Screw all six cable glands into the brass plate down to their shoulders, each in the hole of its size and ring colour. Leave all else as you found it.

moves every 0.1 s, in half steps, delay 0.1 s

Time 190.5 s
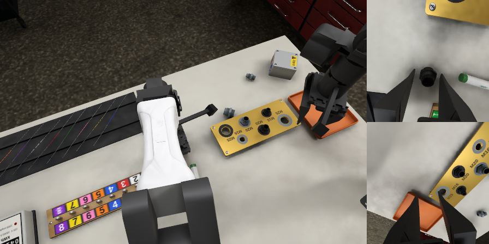C562 R574630314499600500408499538041 L493651310507600499539496408051

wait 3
L502504499498500499500
L504498501500502500460
L499496502500502500460
L499496502502500501460
L501496504502500501471
L499494504
L499480504502500499500
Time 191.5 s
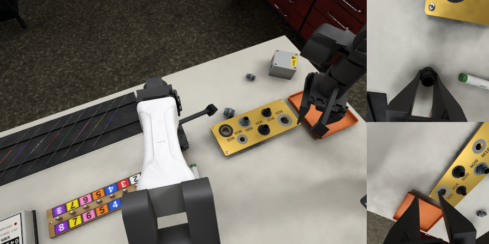C562 R574630314500600500408500538041 L493651310507600498538496408029

L500462506504500499500
L500448506506500500500
L499440504
L501448504
L500464506
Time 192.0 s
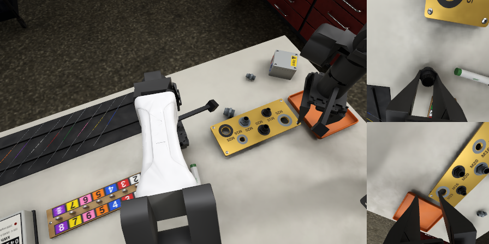C562 R574630314501600500407501538041 L493643310507600499538496408029

hold
hold
L520490510502502501500
L546496514498506501500
L576496525498510501500
L598500530498514501500
